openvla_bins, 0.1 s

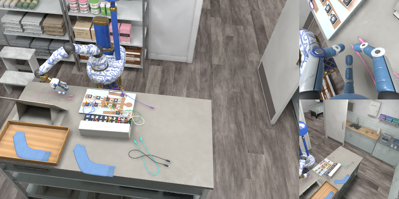R -707 -79 2285, 71 51 49, -71 57 42, 24, tips 0 -20 146, 17 10 146, -17 10 147. Base. Camera 1796, 1 -65 -76

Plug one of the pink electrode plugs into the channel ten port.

123 129 133 138 130 132 42 128 128 128 128 128 128 128 128 128 128 128 128
